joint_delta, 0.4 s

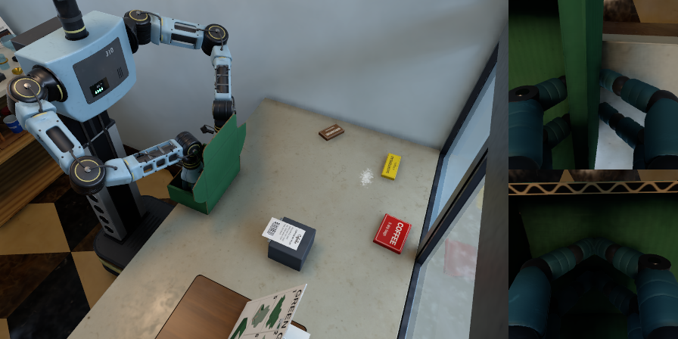R joints 57 20 -82 87 59 -84 -24, 443 -36 17, 1 1 -100, -1 100 1, 0, tips 18 -4 130, 19 6 130, -19 5 131, -19 -4 131. L joints 73 40 -100 97 78 -64 -31, 453 128 26, 0 -14 -99, -1 99 -14, 3, tips 18 10 128, 19 -9 128, -19 -9 127, -19 10 129. Torso joints 793. Base. Camera 1007 -689 1024, -31 61 -73, 89 46 0

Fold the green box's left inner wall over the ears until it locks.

R492492494477495512492500t500516491i500475485m500474484r500525484 L540492508525510429531505t500504500i500496500m500496500r500504500 B500500500
